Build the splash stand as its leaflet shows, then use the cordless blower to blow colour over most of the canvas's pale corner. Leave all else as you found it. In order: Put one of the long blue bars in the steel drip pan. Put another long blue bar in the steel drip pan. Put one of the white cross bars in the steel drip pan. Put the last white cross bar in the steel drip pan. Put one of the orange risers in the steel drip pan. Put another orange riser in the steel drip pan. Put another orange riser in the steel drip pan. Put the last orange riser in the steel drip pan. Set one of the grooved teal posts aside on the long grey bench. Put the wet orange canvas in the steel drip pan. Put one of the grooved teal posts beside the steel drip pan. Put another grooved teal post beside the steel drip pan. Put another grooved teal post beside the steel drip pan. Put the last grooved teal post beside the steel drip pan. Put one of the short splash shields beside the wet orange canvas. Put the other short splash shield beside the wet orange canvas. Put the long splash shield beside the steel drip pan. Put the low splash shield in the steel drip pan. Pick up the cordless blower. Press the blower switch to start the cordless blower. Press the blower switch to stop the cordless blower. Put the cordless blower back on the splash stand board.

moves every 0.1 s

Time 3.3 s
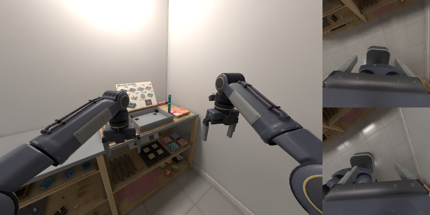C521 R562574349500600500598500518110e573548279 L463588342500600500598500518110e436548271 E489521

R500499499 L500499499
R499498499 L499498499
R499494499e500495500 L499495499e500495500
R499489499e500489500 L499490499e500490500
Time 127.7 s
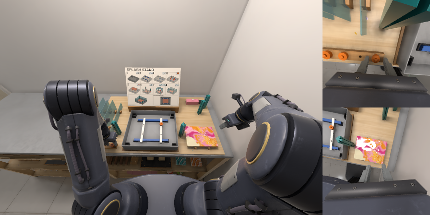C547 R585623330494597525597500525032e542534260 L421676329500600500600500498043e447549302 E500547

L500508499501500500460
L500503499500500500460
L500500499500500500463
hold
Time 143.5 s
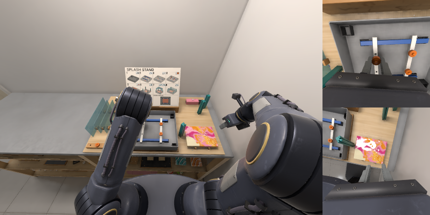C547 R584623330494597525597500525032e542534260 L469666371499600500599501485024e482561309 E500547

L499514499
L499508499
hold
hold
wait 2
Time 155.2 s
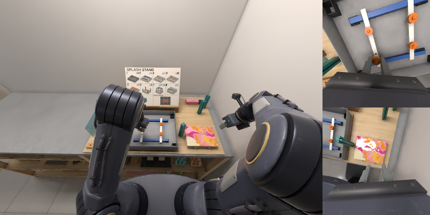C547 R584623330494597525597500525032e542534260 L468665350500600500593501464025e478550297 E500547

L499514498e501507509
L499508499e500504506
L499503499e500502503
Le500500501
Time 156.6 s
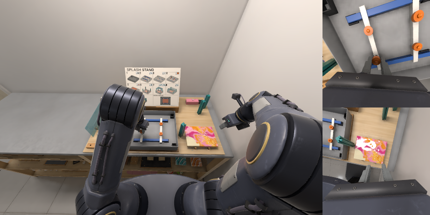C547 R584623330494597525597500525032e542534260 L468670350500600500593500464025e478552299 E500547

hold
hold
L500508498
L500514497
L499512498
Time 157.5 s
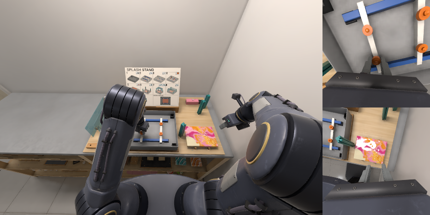C547 R584623330494597525597500525032e542534260 L467674350500600500593500464025e478554302 E500547

L498500499
L498500498
L499500496
L501500496
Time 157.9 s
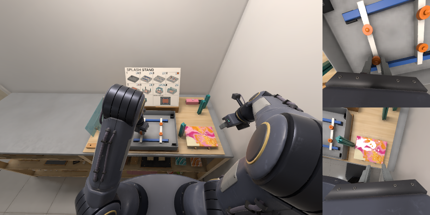C547 R584623330494597525597500525032e542534260 L467674349500600501593501464025e478554302 E500547

L502500497
L502501499
hold
L500501500
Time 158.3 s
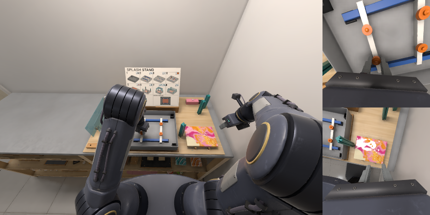C547 R584623330494597525597500525032e542534260 L468674350499600501593501464025e478554302 E500547

L499501501500500499500
L499502500
L500502498
hold
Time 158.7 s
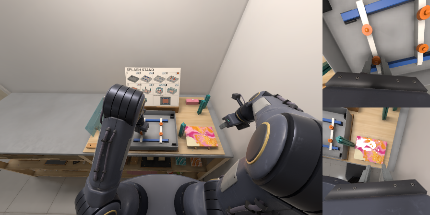C547 R585623330494597525597500525032e542534260 L468675349500600500593500464025e478554303 E500547

hold
hold
L499504499
L499508499
L499507499
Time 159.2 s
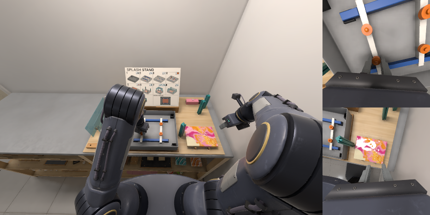C547 R584623330494597525597500525032e542534260 L468677350500600501593500464025e478555304 E500547

hold
hold
R490503503499498499518 L500501498500500500512
R479506507497495499500 L500499498
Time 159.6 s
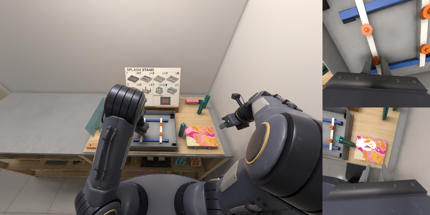C547 R584623330494597525597500526032e541535261 L467677350500600501593500464025e477555304 E500547

R468510511495493498500 L499489498
R461512514494491497500 L498476498e501489484
R455514516494490497500 L491463496501500500500e495481475
R454515517494489497500 L483457493503499499500e486476469
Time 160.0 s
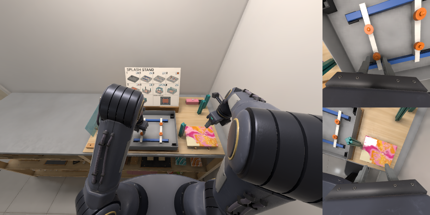C547 R568629337495599516592499538050e536536266 L466669349500600501593500464037e477550298 E500547

R454515517494490497500 L473458489504498499500
R454514517494490497500e473512524 L467463487505498499500
R456514517494490498500e472514523 L463465486505498498500
R457513516494490498500 L461465485505498498500
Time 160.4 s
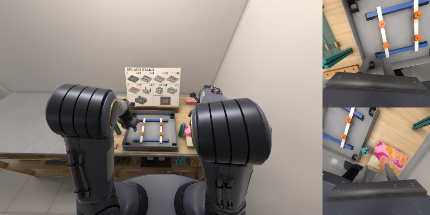C547 R551635343498600507587499550050e525541276 L455654345502600507594500466037e465540284 E500547

R465511513495492498500 L461465485506498498500
R475507509497494499500 L463465485506497499500
R488504504 L463465485505497499500e466491459
R496501501500499500500 L463466485505498499500e467495459
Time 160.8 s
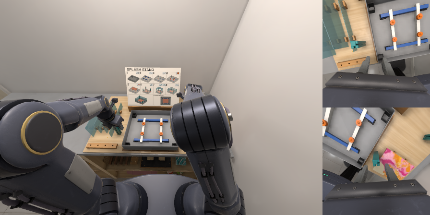C547 R538639349500600500581500559050e520545281 L438638338505599516595500470037e449534266 E500547

L465468486505498499500e474498463
L468472487504498499500e498499475
L473474489504498500500e515499485
L479478491504498500500e516499490
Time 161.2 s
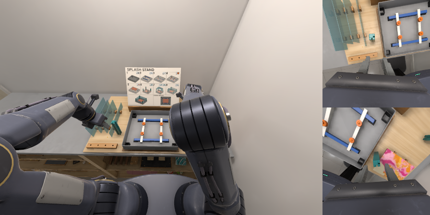C547 R538639349500600500581500559050e519545281 L424626333507597523596500473037e446534255 E500547

L487486494e508499495
hold
L499498499
hold
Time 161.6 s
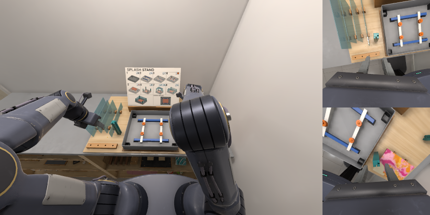C547 R538639349500600500581500559050e519545281 L420623332507597525596500474037e448534253 E500547

hold
L501499499
R501499499
R501498499 L502499499
hold
R501499498
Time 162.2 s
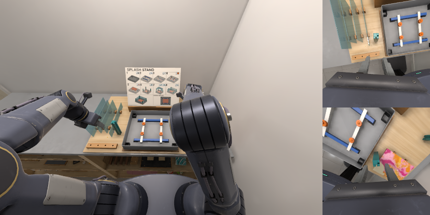C547 R538639349500600500581500559050e519545281 L420623332507597525596500474037e448534253 E500547

hold
hold
hold
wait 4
R501510500
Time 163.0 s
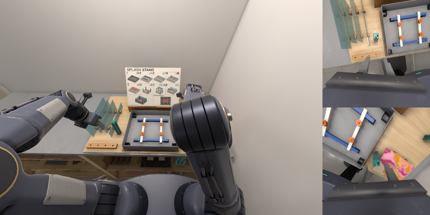C547 R538639349500600500581500559050e519545281 L420623332507597525596500474037e448534253 E500547

R501520501
R501527501e494509515
R500527500e494510514
R500523499e496508512
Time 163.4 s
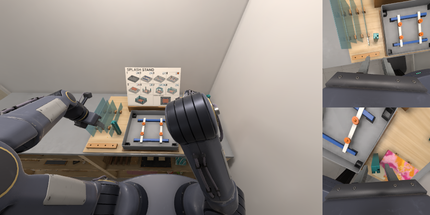C547 R538650349500600500581500559050e518548286 L420623332507597525596500474037e448534253 E500547

R501516499e498505509
R501513499e498504508
R500513499500500500460e498505507
R500508499500500500460e499503505
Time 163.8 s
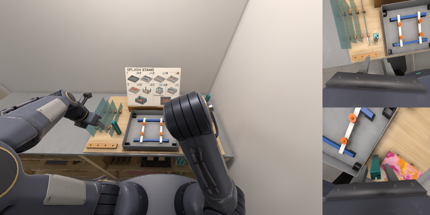C547 R538656349500600500581500559050e517550290 L420623332507597525596500474037e448534253 E500547

R501504499500500500460e500502502
Re500500501
hold
R500499499501500500463
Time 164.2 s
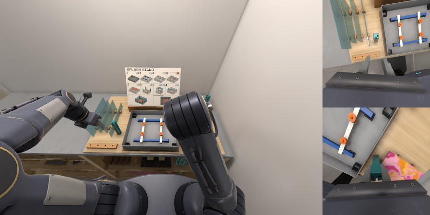C547 R538657349500600500581500559024e517551291 L420623332507597525596500474037e448534253 E500547

hold
hold
hold
hold
R501488499500500501500
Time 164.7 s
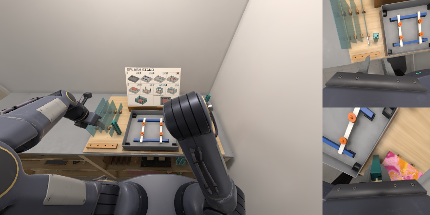C547 R538656349500600500581500559024e517551290 L420623332507597525596500474037e448534253 E500547

R501476499
R501463499e504490482
R502457498500498500500e504489479
R507460496500493500500
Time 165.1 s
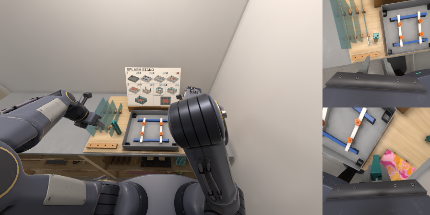C547 R539641349499600501580500561024e519546283 L420623332507597525596500474037e448534253 E500547

R512472497500488500500
R515487512500485500500
R516499530500485500500
R514508543500487500500
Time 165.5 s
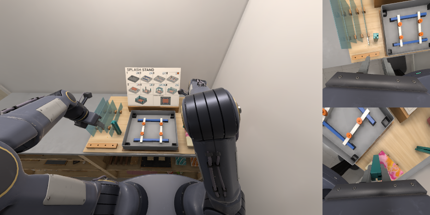C547 R545637357499600500565501576024e525545286 L420623332507597525596500474037e448534253 E500547

R512511547500489500500e504522544
R509511548500491500500
R507512546501492500500
R507517543501493500500
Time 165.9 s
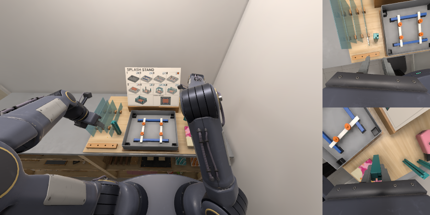C547 R548642377500600499555501584024e528555304 L420623332507597525596500474037e448534253 E500547

R506521535501495500500
R503522521
R501520508e498513512
R500511501501500500500e496507505
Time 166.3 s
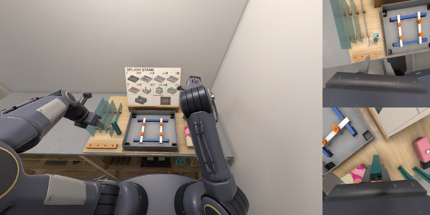C547 R550651385500600500552500585024e530563314 L420623332507597525596500474037e448534253 E500547

hold
hold
R501499498
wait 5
R500505499
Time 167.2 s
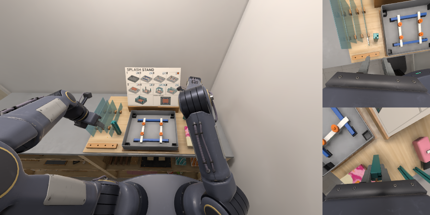C547 R550651385500600500552500585024e529564314 L420623332507597525596500474037e448534253 E500547

R500510499
R500512499
R500511499
R500507499
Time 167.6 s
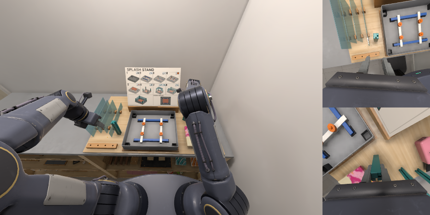C547 R549656385500600500552500585024e529565316 L420623332507597525596500474037e448534253 E500547

hold
hold
R500501499500500500520 L511503500500503500540
R501499499 L522506501499507501540
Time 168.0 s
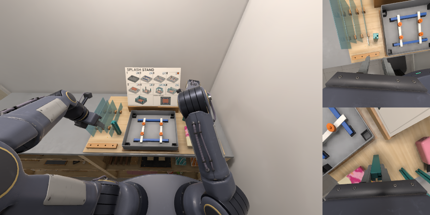C547 R549657385500600500552500585024e529566316 L422623332507597525596500472037e448534253 E500547

R501488499 L535510503499511502540
R502476498 L543512504499513502540
R505472495500505500500 L550515503498515503540
R509478492500510500500 L552516503498516503539
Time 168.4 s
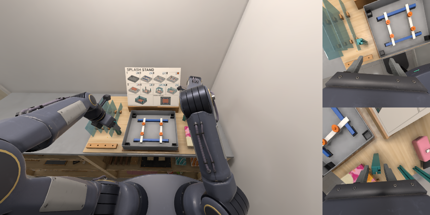C547 R550649384500600500554500584044e530562314 L439629334508597521589502455085e449534254 E500547

R511487491500515500500e498495494 L553516505498517503500
R511495491500517500500e496498497 L552516505498517502500
R511500490500518500500e497499498 L554516505498517502500
R512502490500517500500e499499499 L550515504498515502500
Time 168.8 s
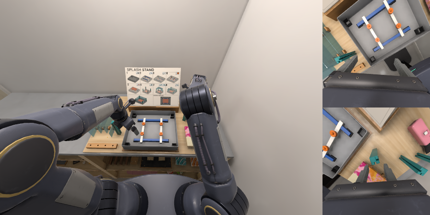C547 R555646381500600500572500569044e529560311 L461636336508598516576504435110e456534262 E500547

R508502493500512500500 L533509502499510501500e509503515
Le485500508
L500499500e474499505
Le475500505
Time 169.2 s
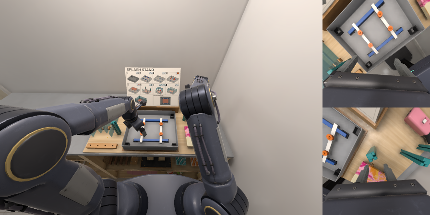C547 R557647379500600500579500561044e529560311 L469638337508599514570504428110e454534266 E500547

Le478501505
Le480501505
R500499498500500500540 Le482502505
R503500496500505500540 L513503500499504501500e494503511
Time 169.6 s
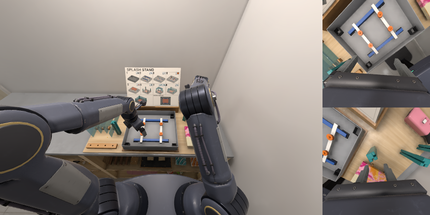C547 R557647379500600500579500561044e529560311 L469639337508599514570504429110e445535268 E500547

R509502492500512500540 L534510502499511502500e517504521
R514504490500517500540 L550515504498516503500
R514504489500518500540 L554517505498517503500
R513503489500519500535 L552517505498516502500
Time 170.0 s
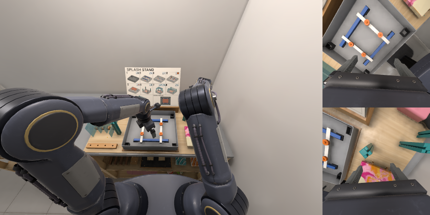C547 R561648376500600500590500544089e528560310 L486644339507599510555505416110e456537277 E500547

R513503488500519500500 L553517505498516502500
R513504489500519500500 L553516505498517502500
R513504489500519500500e498502502 L554516505498517503500
R513504489500519500500e497503502 L553516505498517502500
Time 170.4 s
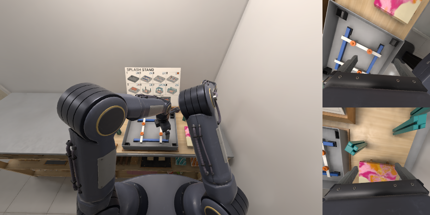C547 R566650371500600500599500517110e528560310 L509651341505600505533503406110e472543287 E500547

R513503489500518500500e498503502 L552516505498517502500
R513503488500519500500e499503502 L552517505498517502500
R512503489500519500500 L550516505499516502500
R512504489500519500500 L544514504499514502500
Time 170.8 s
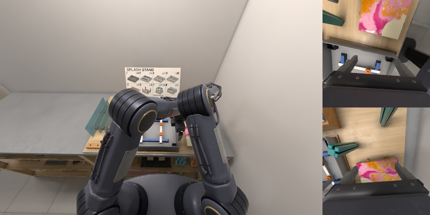C547 R572652367500600500599500489110e528560311 L530659344502600501509501400110e487554295 E500547

R512504489500518500500 L534510503499511501500
R513503488500518500500 L520506502499506500500e509515512
R512503489500518500500e507497500 L508502500500502500500e501507508
R511503489500518500500e509497500
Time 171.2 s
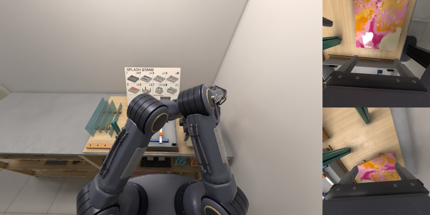C547 R577654363500600500593500463110e529560311 L541662345500600500498500400110e493560299 E500547

R512503489500519500500 L499499499
R512503489500519499500
R512504489500519499500
R513504488500519500500
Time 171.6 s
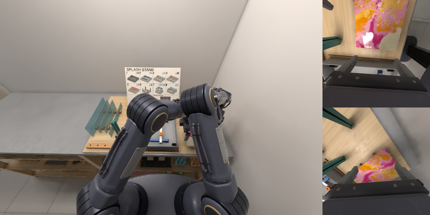C547 R583655358500600500579500439110e530560312 L541662345500600500498500400110e492560300 E500547

R513503488500518500500
R513503489500518500500
R514504488500519500500
R514504487500519500500e502506507
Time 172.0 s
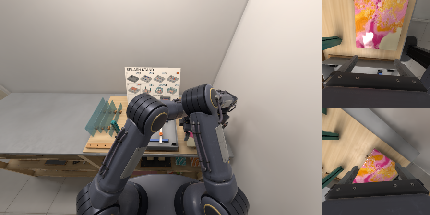C547 R588657354500600500563500422110e532562314 L540662345500600500498500400110e492560300 E500547

R514504487500518499500e501507507
R513504488500518499500e502507507
R511503490500518500500e506503504
R510502491500519500500e510498502
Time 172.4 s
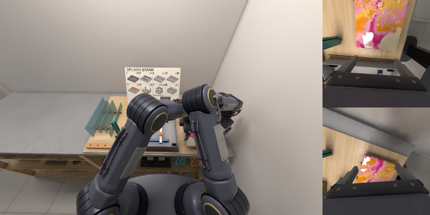C547 R594659350500600500539500408110e534564316 L540662345500600500498500400110e492560300 E500547

R510503490500519500500e510498501
R511503490501518500500e507502503
R511503490500518500500e504505505
R509502491500515499500e503505506
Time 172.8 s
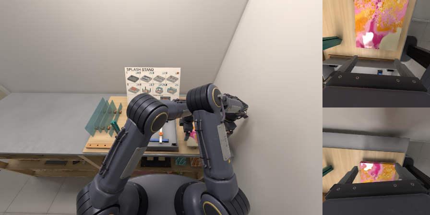C547 R599661346500600500510500400110e537564317 L540662345500600500498500400110e492560300 E500547

R507502493500512500500e502504505
R504500495500507500500
R501499497
hold
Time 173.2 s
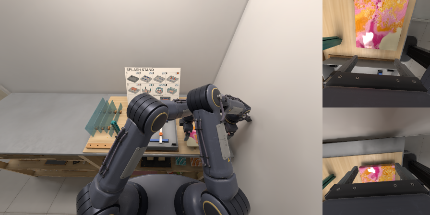C547 R601662344500600500498500400110e538565318 L540662345500600500498500400110e492560300 E500547

hold
hold
L499499499
hold
R497499499 L497499499
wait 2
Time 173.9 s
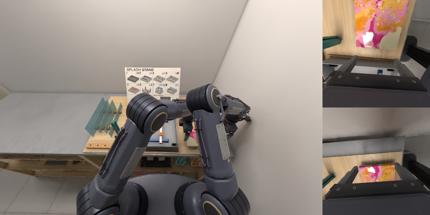C547 R601662344500600500498500400110e537565318 L540662345500600500498500400110e492560300 E500547

hold
R499501499 L499501499
R498511499 L498511499500501500500
R497522498500501500500 L497522499
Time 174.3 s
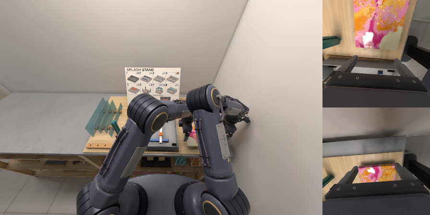C547 R601664344500600500498500400110e538566319 L540664345500600500498500400110e492561300 E500547

R498529499 L498529499
R498530499 L499530499
R497526499e504514511 L500527499
R496520498e501512508 L501521499
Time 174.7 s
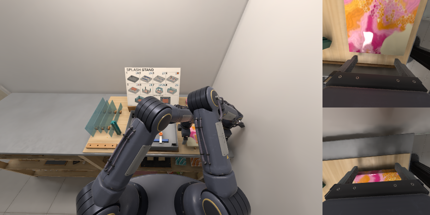C547 R600676343500600500498500400110e540571323 L540676345500600500498500400110e496566304 E500547

R494512498e498507504 L504512499
R492504499e495502501 L506504499
R491499500 L507499499
R492499500 L506499499
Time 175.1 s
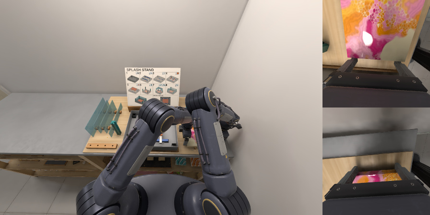C547 R598679343501600500498500400110e538573324 L542679345499600500498500400110e498569305 E500547

hold
hold
R494488500 L504488498
R494475500 L504475498
